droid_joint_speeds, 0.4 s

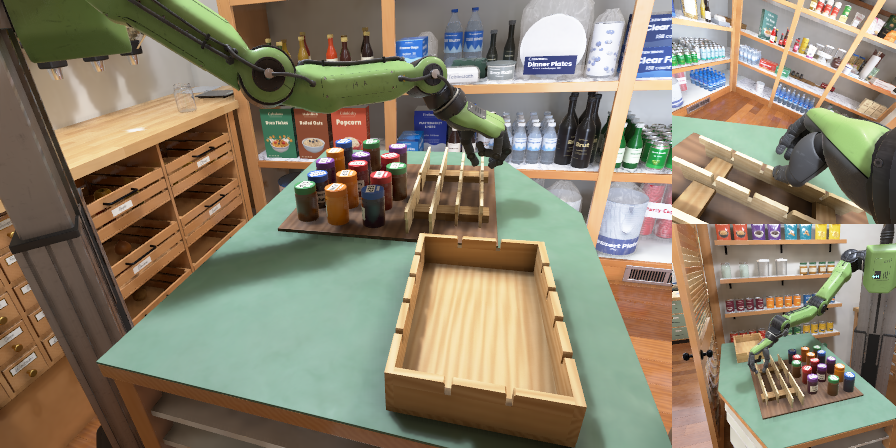R joints 42 19 46 -49 43, 709 -395 991, 23 13 -96, 69 -72 7, 17, tips 15 31 124, 24 63 125, 6 63 125, -10 40 66. Torso joints 873. Base. Camera 71 -988 1293, 39 80 -46, 88 -47 -8

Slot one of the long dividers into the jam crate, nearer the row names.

[-0.01, 0.00, -0.04, 0.04, -0.01, 0.82, 0.000, 0.000, 0.000, 0.000, 0.000, 0.000, 0.000, 0.000, 0.000, 0.000, 0.000, 0.000, 0.000, 0.000, 0.000, 0.000]
